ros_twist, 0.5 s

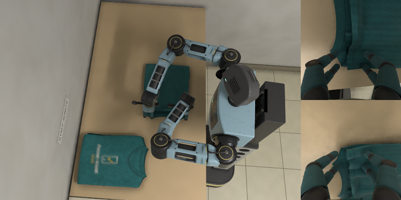R 441 -54 29, 1 -10 -100, 8 -99 10, 57, tips 19 -36 131, 19 36 131, -19 36 131, -19 -36 131. L 249 -69 29, 0 -10 -100, 8 -99 10, 55, tips 19 36 131, 19 -36 131, -19 -36 131, -19 36 131. Base. Camera 362 558 1651, 5 -38 -92, -99 -15 1

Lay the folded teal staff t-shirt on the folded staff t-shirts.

right_twist: {linear: {x: 0.001, y: -0.001, z: -0.012}, angular: {x: 0.00, y: 0.00, z: 0.00}}
right_gripper: {position: 0.057}
right_thumb: {thumb_x: 0.000, thumb_y: 0.000, thumb_z: 0.000}
right_index: {index_x: 0.000, index_y: 0.000, index_z: 0.000}
right_middle: {middle_x: 0.000, middle_y: 0.000, middle_z: 0.000}
right_ring: {ring_x: 0.000, ring_y: 0.000, ring_z: 0.000}
left_twist: {linear: {x: -0.001, y: -0.001, z: -0.010}, angular: {x: 0.00, y: 0.00, z: 0.00}}
left_gripper: {position: 0.055}
left_thumb: {thumb_x: 0.000, thumb_y: 0.000, thumb_z: 0.000}
left_index: {index_x: 0.000, index_y: 0.000, index_z: 0.000}
left_middle: {middle_x: 0.000, middle_y: 0.000, middle_z: 0.000}
left_ring: {ring_x: 0.000, ring_y: 0.000, ring_z: 0.000}
cmd_vel: {linear: {x: 0.000, y: 0.000}, angular: {z: 0.000}}
